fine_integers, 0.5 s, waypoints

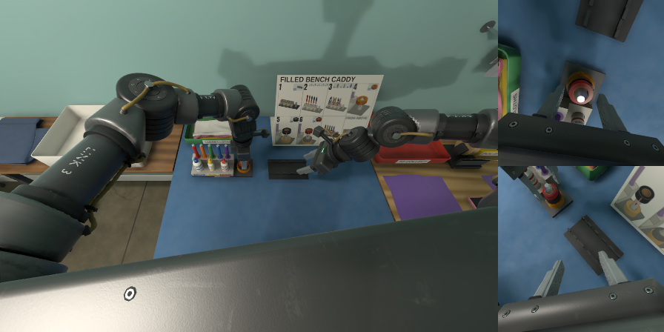R 435 -259 132, 30 40 -87, 80 -60 0, 62. L 524 -47 71, 0 0 -100, -100 6 0, 58. Camera 117 -10 705, 51 -7 -86, -14 -99 0
43540,-25941,13235,-25306,-12635,-6780,6163,52394,-4651,7103,-21509,22889,49,5796

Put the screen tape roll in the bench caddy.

43505,-25926,13262,-25309,-12636,-6781,6163,50399,-2806,13704,-21708,22724,-21,5796
